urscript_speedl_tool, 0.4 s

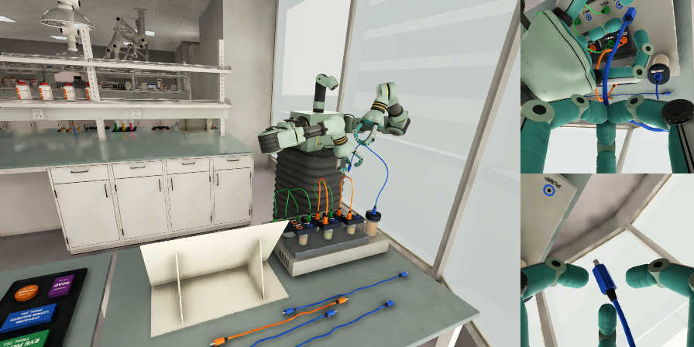R 434 345 1127, 49 83 26, 74 -56 38, 38, tips 0 -27 133, 24 13 133, -23 14 133. L 447 227 1072, -36 91 -23, 76 43 49, 0, tips 0 8 133, 6 -4 133, -6 -5 133. Base. Camera 658, 1 33 94, 100 -4 0

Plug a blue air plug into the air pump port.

speedl(in_tool([0.000, 0.001, 0.011, 0.00, 0.00, 0.00]), a=5) # right
rq_move(186) # right
set_thumb([0.000, 0.000, 0.000]) # right
set_index([0.000, 0.000, 0.000]) # right
set_middle([0.000, 0.000, 0.000]) # right
speedl(in_tool([0.000, 0.000, 0.000, 0.00, 0.00, 0.00]), a=5) # left
rq_move(230) # left
set_thumb([0.000, 0.000, 0.000]) # left
set_index([0.000, 0.000, 0.000]) # left
set_middle([0.000, 0.000, 0.000]) # left
set_base([0.000, 0.000, 0.000])
